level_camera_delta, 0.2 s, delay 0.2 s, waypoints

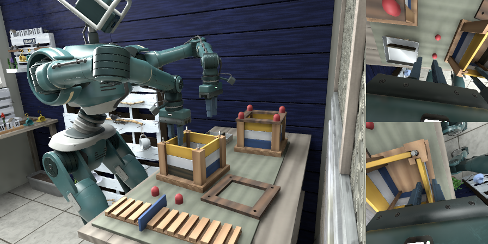R -43 326 917, 1 100 0, -81 0 58, 26. L 103 263 1061, 0 100 1, -58 1 -81, 26. Base. Camera 451, -2 27 96, 100 6 0

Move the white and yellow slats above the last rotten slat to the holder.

R503445480500464500500 L500500500500502500500 B500500500
